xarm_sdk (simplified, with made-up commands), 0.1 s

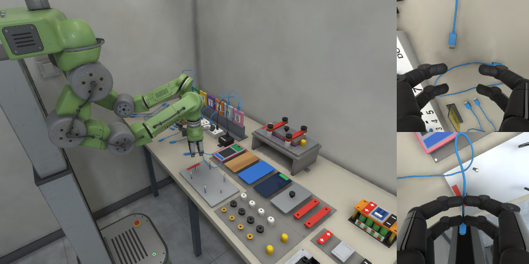R 418 -214 894, 0 0 -100, -40 -91 0, 0, tips 19 -6 131, 18 8 132, -18 8 131, -18 -8 132. L 521 20 878, 0 0 -100, -98 20 0, 45, tips 18 30 130, 18 -30 131, -18 -31 130, -18 30 131. Base. Camera -25 -951 1557, 45 71 -54, 83 -56 -5
right.set_servo_cartesian([418.4, -213.6, 893.9, 179.8, 0.1, -23.8])
right.set_gripper_position(0)
right.move_thumb(18.6, -5.5, 131.2)
right.move_index(18.4, 8.1, 131.9)
right.move_middle(-18.4, 7.7, 131.4)
right.move_ring(-18.4, -7.5, 132.3)
left.set_servo_cartesian([521.5, 19.7, 877.8, 179.9, -0.1, -101.5])
left.set_gripper_position(302)
left.move_thumb(18.4, 30.3, 130.4)
left.move_index(18.4, -30.5, 130.8)
left.move_middle(-18.4, -30.5, 130.5)
left.move_ring(-18.4, 30.4, 130.8)
base.move(0.0, 0.0, 0.0)

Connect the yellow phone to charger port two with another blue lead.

right.set_servo_cartesian([418.5, -213.5, 894.2, 179.8, 0.1, -23.9])
right.move_thumb(18.6, -0.4, 127.7)
right.move_index(18.4, -0.5, 126.3)
right.move_middle(-18.4, 0.7, 127.4)
right.move_ring(-18.4, 0.5, 127.3)
left.set_servo_cartesian([521.6, 15.9, 875.9, 179.9, -0.1, -101.7])
left.set_gripper_position(291)
left.move_thumb(18.4, 28.3, 130.4)
left.move_index(18.4, -28.9, 130.8)
left.move_middle(-18.4, -28.9, 130.5)
left.move_ring(-18.4, 29.8, 130.6)
